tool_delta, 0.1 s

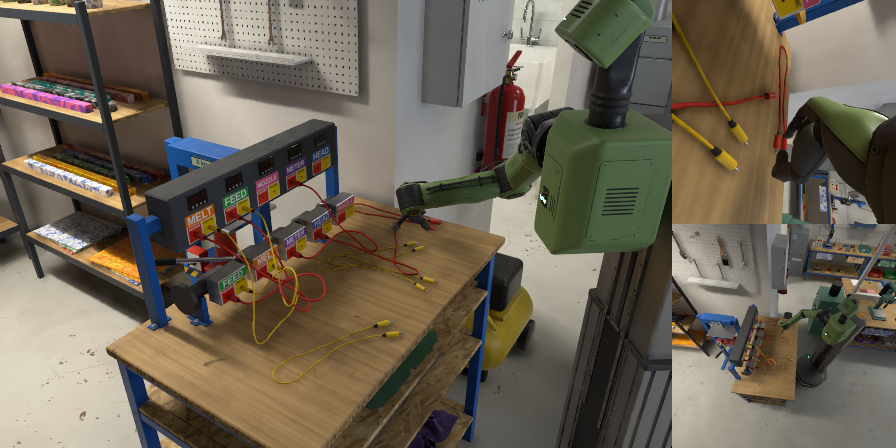R 235 798 1475, 58 77 27, -40 -2 92, 12, tips 17 28 107, 17 66 108, 7 44 74, -10 40 66. Base. Camera 855, -2 47 88, 100 3 0

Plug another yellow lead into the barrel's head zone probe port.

R501500500500500500501t500500500i500500500m500500500r500500500 B500500525
